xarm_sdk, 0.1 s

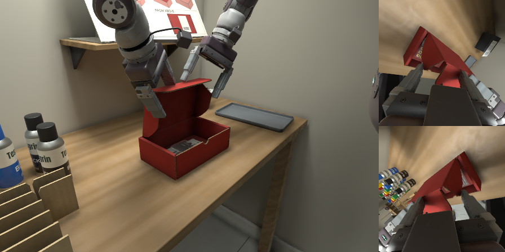R 521 -42 184, 11 51 -85, -46 -74 -50, 93. L 522 92 184, 10 -53 -84, 42 -74 52, 91. Base. Camera 130 446 347, 60 -68 -41, -75 -67 2
right.set_servo_cartesian([521.4, -42.1, 183.7, -149.5, 8.5, -26.8])
right.set_gripper_position(842)
left.set_servo_cartesian([522.4, 92.1, 183.6, 148.3, 8.4, 24.4])
left.set_gripper_position(820)
base.move(0.0, 0.0, 0.0)

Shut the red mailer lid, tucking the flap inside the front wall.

right.set_servo_cartesian([504.7, -37.7, 169.2, -149.3, 6.0, -22.2])
right.set_gripper_position(840)
left.set_servo_cartesian([505.1, 87.5, 167.0, 148.0, 5.7, 19.8])
left.set_gripper_position(819)
